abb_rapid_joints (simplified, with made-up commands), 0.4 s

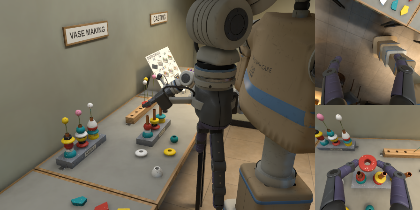R joints -4 10 -11 126 57 -63 67, 429 -404 184, 74 -34 -58, -42 -91 -1, 40, tips 0 -29 146, 0 28 146. L joints -16 146 18 119 -51 41 -118, 324 368 370, 0 0 -100, 0 -100 0, 126, tips 0 75 146, 0 -74 147. Torso joints 613. Base. Camera 418 744 640, -3 -93 -38, -100 3 -1
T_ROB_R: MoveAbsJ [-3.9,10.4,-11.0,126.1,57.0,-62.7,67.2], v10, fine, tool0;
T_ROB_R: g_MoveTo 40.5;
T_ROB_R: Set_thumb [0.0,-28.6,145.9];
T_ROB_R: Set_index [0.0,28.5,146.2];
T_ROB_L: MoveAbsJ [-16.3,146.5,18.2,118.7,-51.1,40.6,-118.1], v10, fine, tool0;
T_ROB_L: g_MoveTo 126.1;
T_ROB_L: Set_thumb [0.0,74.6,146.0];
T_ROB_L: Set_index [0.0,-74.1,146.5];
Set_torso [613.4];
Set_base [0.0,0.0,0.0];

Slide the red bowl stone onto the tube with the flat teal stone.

T_ROB_R: MoveAbsJ [-15.3,18.7,4.3,129.6,38.6,-65.6,91.2], v300, fine, tool0;
T_ROB_R: g_MoveTo 25.8;
T_ROB_R: Set_thumb [0.0,-20.7,143.9];
T_ROB_R: Set_index [0.0,17.3,143.4];
T_ROB_L: MoveAbsJ [-16.1,146.5,18.2,118.7,-51.2,40.8,-118.2], v10, fine, tool0;
Set_torso [612.2];
Set_base [0.0,0.2,0.0];
